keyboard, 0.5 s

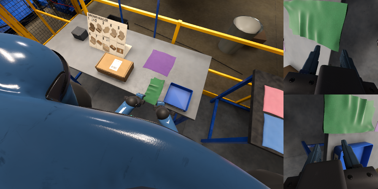R 130 825 266, 4 85 52, 9 -52 85, 51. L 7 836 325, 31 84 44, -36 53 -77, 50. Base. Camera 896, 0 92 40, 100 0 0

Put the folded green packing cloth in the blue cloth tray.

R> a17 f18 w11 i7 e14 j3 z3 L> f7 w2 i5 l3 z4
